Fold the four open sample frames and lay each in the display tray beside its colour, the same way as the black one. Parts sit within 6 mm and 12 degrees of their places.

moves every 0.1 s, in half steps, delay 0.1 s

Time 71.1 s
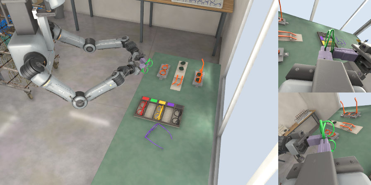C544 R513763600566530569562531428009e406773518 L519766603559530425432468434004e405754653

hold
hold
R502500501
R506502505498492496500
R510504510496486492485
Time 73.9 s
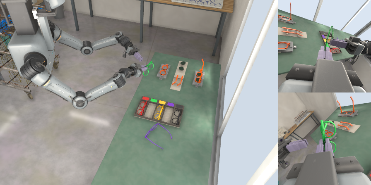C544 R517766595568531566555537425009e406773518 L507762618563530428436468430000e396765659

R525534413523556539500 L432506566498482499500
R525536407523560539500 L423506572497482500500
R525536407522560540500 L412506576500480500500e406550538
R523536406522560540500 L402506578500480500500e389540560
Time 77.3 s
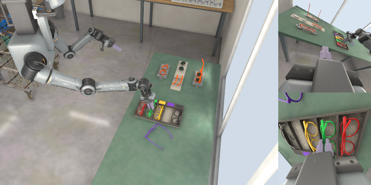C544 R527806531529595491408530524014e422753528 L466764652583531454463469412000e351787674

hold
hold
R500492500
R500484497
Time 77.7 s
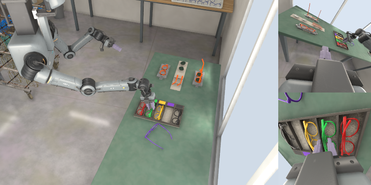C544 R527806531529595491408530524022e422753528 L467764652583531454463469412000e351787674

R499472489500502500500
R495464473501504498508
R492462443503508500500
R487468413503514500500e492518453
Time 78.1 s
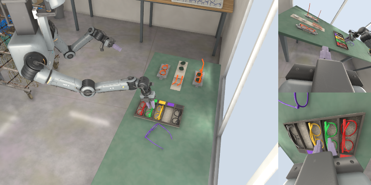C544 R526799527529595492409531526022e421754526 L467764652583531454463469412000e351787674

R484476388501522498500e489520443
R480484374501532498500
R481492378500538497500
R486498395497540498500
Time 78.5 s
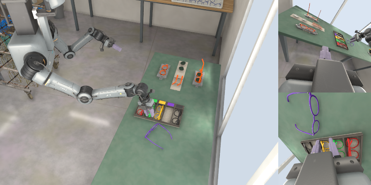C544 R522794501528595487416531544030e419758515 L466764652583531454463469412000e351787674

R492504423496532499500
R498508450496522499500
R500510477
R501508493
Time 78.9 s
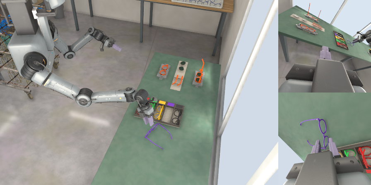C544 R521795486526594479427533560030e419756508 L467764652583531454463469412000e351787674

hold
hold
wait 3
R500500503
hold
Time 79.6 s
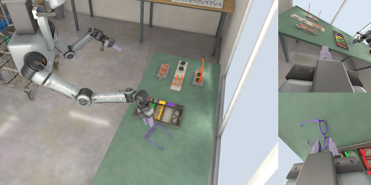C544 R521796486526594479427533560030e419756508 L467764652583531454463469412000e351787674

hold
hold
R504514495
R508528493500502500500
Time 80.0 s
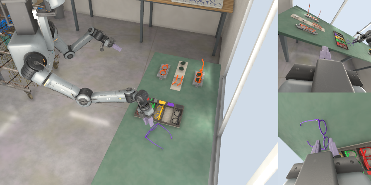C544 R521796486526594479427533560030e419756508 L467764652583531454463469412000e351787674

R509536492
R511536493
R508530493
R507522495
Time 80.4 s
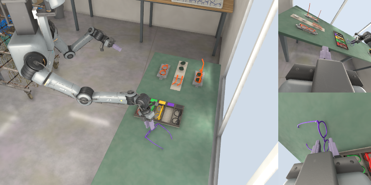C544 R523803485525594478428533561030e421754509 L467764652583531454463469412000e351787674

R505514497
R501508498
hold
R500500500
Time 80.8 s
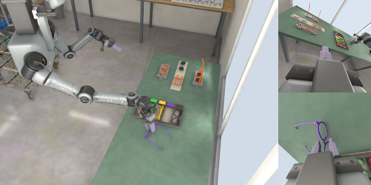C544 R524807484526594479428533561030e422753509 L467764652583531454463469412000e351787674

hold
R500500500498500499470
R500502500
hold
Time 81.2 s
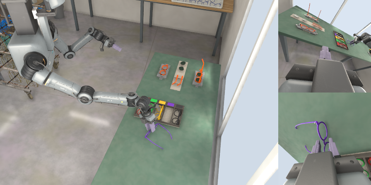C544 R524806484526594478428534561030e421753509 L467764652583531454463469412000e351787674

hold
hold
hold
hold
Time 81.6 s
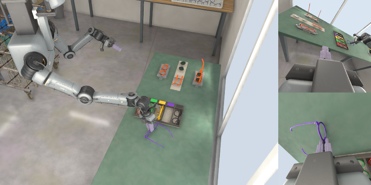C544 R524807484526594478428534561004e421753509 L467764652583531454463469412000e351787674

hold
hold
hold
R499494502498500499500
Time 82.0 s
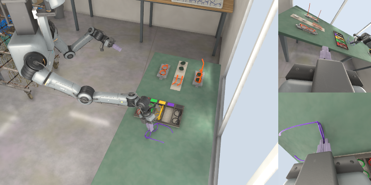C544 R524807484526594478428534561004e421753509 L467764652583531454463469412000e351787674

R496488502497500495500
R491480505490500490500
R487472513485498483500
R488464529482490478500
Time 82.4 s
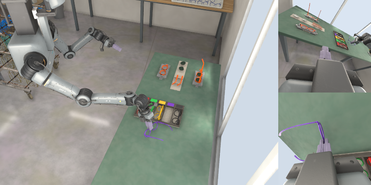C544 R523803485532591473430542558004e418758509 L467764652583531454463469412000e351787674

R490460548479480478500
R498458577478466480500e457546487
R505456603479450481500e461540497
R510456620480440484500e466534514
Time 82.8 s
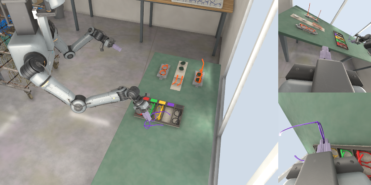C544 R521794498552579468429561536004e408770506 L467764652583531454463469412000e351787674

R513456632480434484500e473528527
R516456635479434481500e478524534
R517454636481434480500e482518539
R517454636480434477500
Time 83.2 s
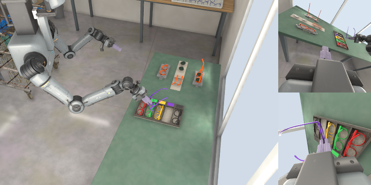C544 R524784528573567488432572489004e402776511 L466764652583531454463469412000e351787674

R515452636480434477500
R512452637480436477500
R511452638480436474500e511490537
R505454639480436471500e518484529
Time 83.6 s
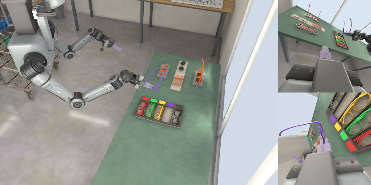C544 R527774558583553518461577449004e401777521 L466764652583531454463469412000e351787674

R498454638480434471500e525476527
R491458638481436470500e530470524
R484462640482436468500
R477466639482436468500
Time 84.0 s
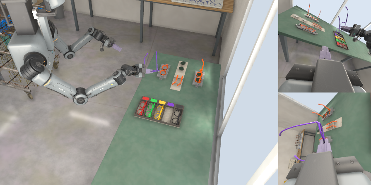C544 R526764589577540550509570430004e406772527 L467764652583531454463469412000e351787674

R469470639480438467500
R462474635480440464500
R457478632480442464500
R457482616482448468500
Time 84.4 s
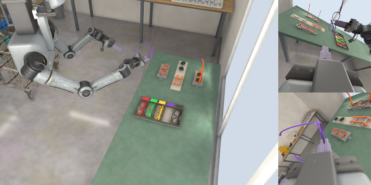C544 R518758620556531576558550436004e414762532 L467764652583531454463469412000e351787674

R463486596485458473500
R475492564489472481500
R486496534493484489500
R492500514
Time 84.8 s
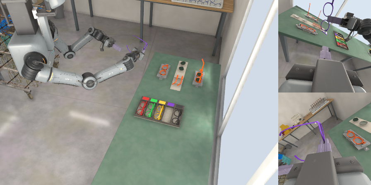C544 R511755638539531587581532452004e421750539 L467764652583531454463469412000e351787674

R499500502498498499500
hold
hold
hold
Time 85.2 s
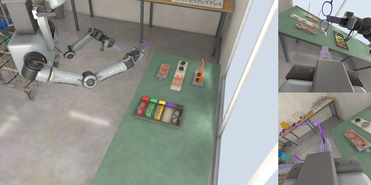C544 R510755639538532587583530453004e422748540 L467764652583531454463469412000e351787674

hold
R500500500 B500500499
B500500493
B500500484
B500500476
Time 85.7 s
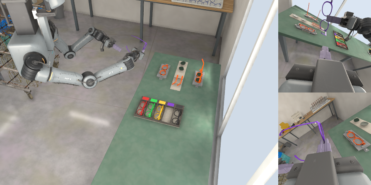C544 R511755637539532586582530452004e421748539 L467764650582531453462469413000e352787674

R501500498 B500500469
B500500461
B500500454
B500500447
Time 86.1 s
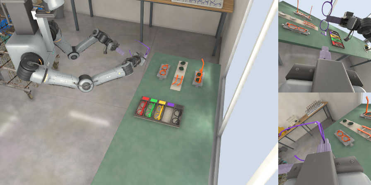C544 R516755617548532582576530443004e417748531 L474764635577531444453469418000e361787672

B500500441
B500500436
B500500432
B500500427
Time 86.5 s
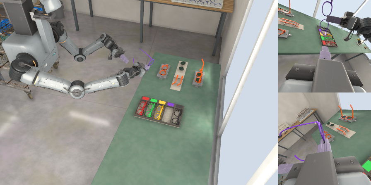C544 R520755582563532571565530430004e407748516 L483764607565531431438469428000e377787665

B500500424
B500500422
B500500420
B500500419
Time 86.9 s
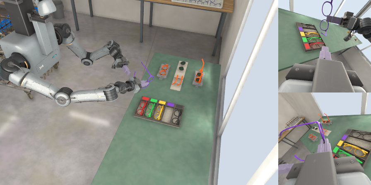C544 R516755537578532555546530417004e391748500 L485764570547531417423469445000e396787652

B500500420
B500500420
B500500422
B500500424
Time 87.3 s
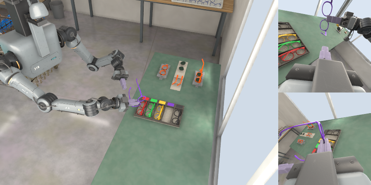C544 R500755492589532534524530408004e370748488 L478764532525531408412469465000e412787633

B500500428
B500500431
B500500436
B500500442
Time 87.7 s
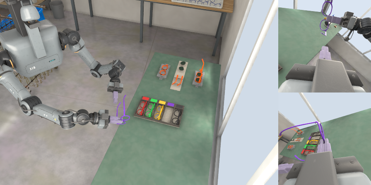C544 R477755457594532513503530405004e348748481 L464764501504531405406469486000e422787613

B500500448
B500500455
B500500462
B500500469
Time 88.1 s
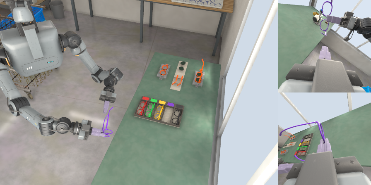C544 R456755436595532499489530405004e332748480 L451764481489531406405469500000e427787598

B500500476
B500500484
hold
hold
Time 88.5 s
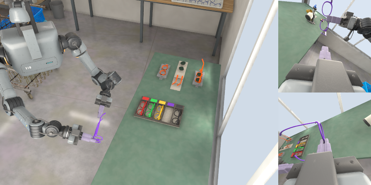C544 R446755428595532492482530406004e324748480 L444764474483531406405469506000e428787590

hold
hold
hold
L498504480
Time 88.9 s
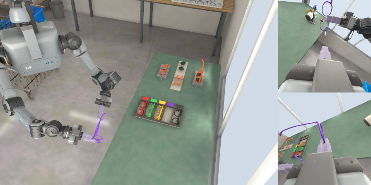C544 R447755428595532493482530406004e324748480 L444764474484531406405469506000e428787590

L498508458498502499500
L492514433
L487516416
L491504411
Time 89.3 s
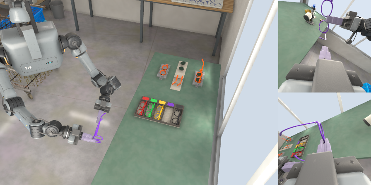C544 R447755428595532492482530406004e324748480 L443766463483531406405469508000e428786584

L499488415
L505476420
L507468424
L504470440
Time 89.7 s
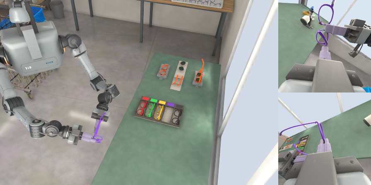C544 R447755428595532492482530406004e324748480 L443763444483531406405469508000e429782569

L504474460
L505484481
L502490497
L498484522e496506505
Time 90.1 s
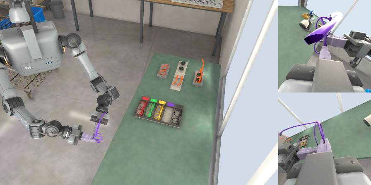C544 R447755428595532493482530406004e324748480 L444759436483531406405469507000e431776560

L495472542
L494454546
L496434538
L505416509
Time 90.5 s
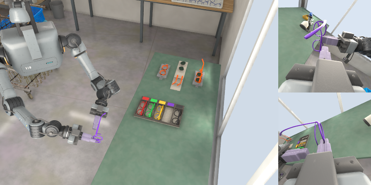C544 R447755428595532493483531406004e324748480 L443750445483531406405469507000e432777562

L516404482
L523400467e556422458
L527408465e553420462
L537442473
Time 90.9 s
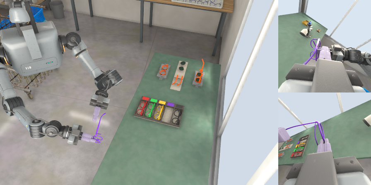C544 R447755428595531492482530406004e324748480 L447727440483531406405469507000e444760552

L539478480
L523516490499500502500
L504544498
L486570499
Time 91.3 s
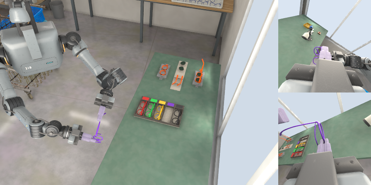C544 R447755428595532493483530406004e324748480 L453727437483531406405469507000e446756551

L475582496
L472588490
L473580489
L480558490
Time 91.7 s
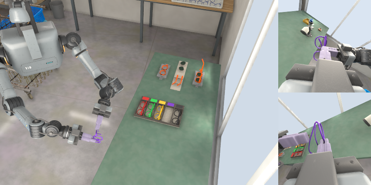C544 R447755428595532493482530406004e324748480 L448745436483530406405469507000e440767557

L489534494500500500522
L497514498
L500504500
hold
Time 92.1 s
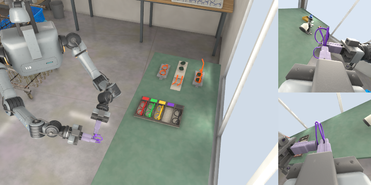C544 R447755428595532492482530406004e324748480 L446752435483530406405469508000e436771559

hold
hold
hold
L498502493499504507500
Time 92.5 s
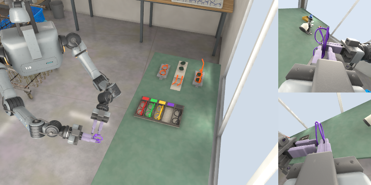C544 R447755428595532493483530406004e324748480 L445752435483530406405469508022e436771559

L497504488498508516485
L497502488497506513500
L501500493499502507500
hold
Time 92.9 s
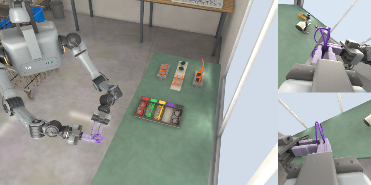C544 R447755428595532493482530406004e324748480 L445752433477528407408461512022e436770557

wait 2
L497500500
hold
L497500500500500500497
hold
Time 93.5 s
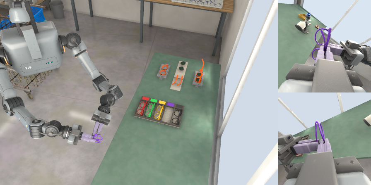C544 R447755428595532493483530406004e324748480 L445752433477528407409461511009e436770557

hold
R503500500500500500510
R503500500500500500506
hold
hold
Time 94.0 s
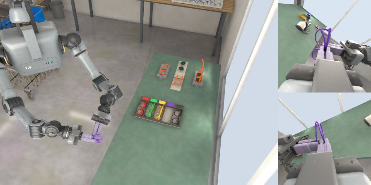C544 R447755428595532493483531406005e324747480 L445752433477528407409461511009e436770557

hold
hold
R494498501
R483494502
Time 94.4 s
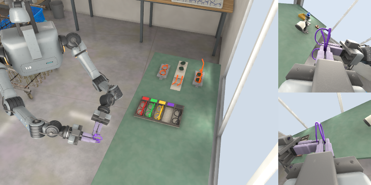C544 R447755428595532493483530406009e324748480 L445752433477528407409461511009e436770557

R463490501 L504502501500498500500
R441482504 L511504506500494503500
R428478504500500500540 L528508520501484506500
R427476506500500500540 L553516537501470511500
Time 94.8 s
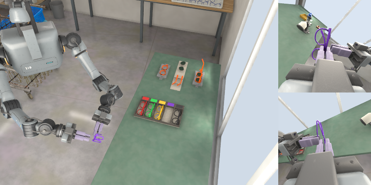C544 R437752429595532493482530406009e318753479 L447753434480527406409459508009e436771557

R441480507500500500540 L580526550502456517500
R463488504500500500540 L603532563501442521500
R483494502500500500540 L619536571503436525500
R494498501500498500540 L624540572505434529500
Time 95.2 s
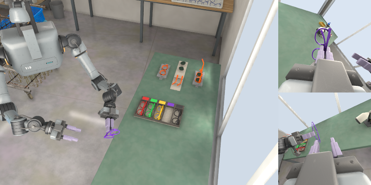C544 R426748430595532492482530406048e310759479 L466759446511528405419447475009e431780568

R500500500500498500540 L625540571506434531500
R501498498500500500535 L625542568509434530500
L625546568512434533500
L626546569514434534500
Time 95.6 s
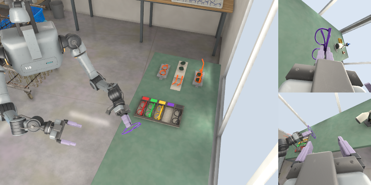C544 R425748430595532492482530406094e310759479 L494768461547541422455435439009e427784574

L624544569512434533500
L619544571511434534500
L616542576510434536500
L612540581507434536500
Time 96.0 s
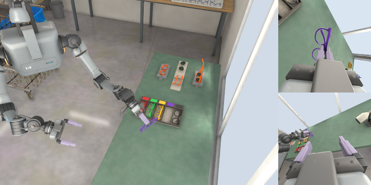C544 R426748430595532492482530406094e310759479 L520779477564562454508436424009e435779572

L607538587503436538500
L598534595497438539500
L589530601493440541500
L578528605487442543500
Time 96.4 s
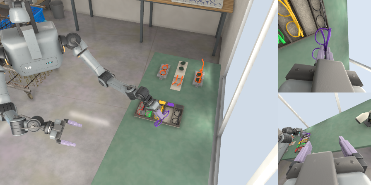C544 R426748430595532492482530406094e310759479 L543787497557581484560446440009e446767565

L563526598483450540500
L548526584484460533500
L531526560487472526500
L517526536493484515500
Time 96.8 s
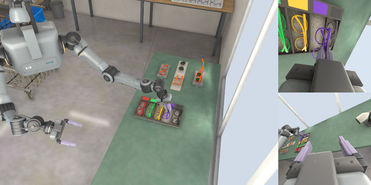C544 R426748430595532492482530406094e310759479 L556793517536593491589463472009e455753561

L508520516497492508500
L502514504
L500508500
L500504500
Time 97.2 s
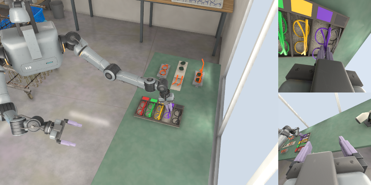C544 R426748430595532492482530406094e310759479 L557797520531595490592468478009e458748562

hold
hold
L500510500
L499520502502502501500
L499526502502502504500
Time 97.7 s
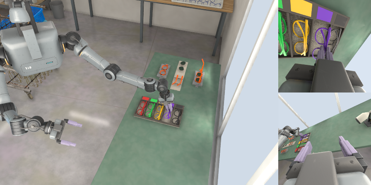C544 R426748430595532492482530406094e310759479 L558798521531594490592467478009e458749562

L502526501
L500522500
L498518499
L498512499
